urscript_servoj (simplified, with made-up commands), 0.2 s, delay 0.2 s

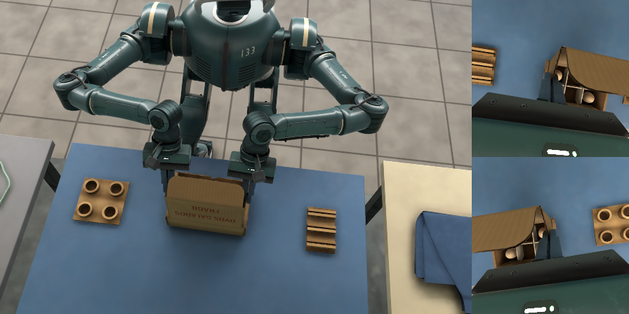R joints 100 31 -76 100 -103 96 64, 520 -98 159, 45 2 -89, 5 -100 0, 2. L joints 107 33 -85 100 -98 89 64, 522 103 157, 45 -3 -89, -6 -100 1, 2. Torso joints 242. Base. Camera 959 85 1189, -47 -2 -88, -11 99 4
right: servoj([1.7534, 0.5328, -1.3283, 1.7468, -1.7898, 1.6805, 1.1232])
right: rq_move(250)
left: servoj([1.8714, 0.5680, -1.4871, 1.7498, -1.7022, 1.5569, 1.1227])
left: rq_move(249)
set_torso([0.242])
set_base([0.000, 0.000, 0.0000])

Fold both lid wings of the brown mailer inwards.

right: servoj([1.7331, 0.5726, -1.4031, 2.0264, -2.0529, 1.6653, 1.4363])
right: rq_move(248)
left: servoj([1.8647, 0.6144, -1.5529, 2.0323, -1.9857, 1.5301, 1.4613])
left: rq_move(248)
set_base([0.000, 0.000, -0.0001])
